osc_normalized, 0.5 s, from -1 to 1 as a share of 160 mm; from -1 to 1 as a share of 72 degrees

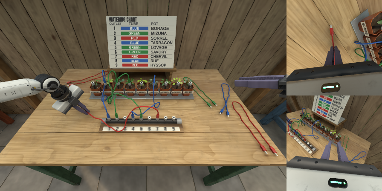R 514 -379 286, 70 45 -56, 54 -84 0, 24. L 551 317 42, 21 -17 -96, 86 -44 26, 4. Base. Head 0 45. Camera 151 0 577, 70 0 -71, 0 -100 0

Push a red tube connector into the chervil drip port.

[0.000, 0.000, 0.000, 0.000, 0.000, 0.000, 0.62, -0.181, 0.011, -0.145, 0.000, 0.000, 0.000, 0.99, 0.000, 0.000, 0.000, 0.000, 0.000]
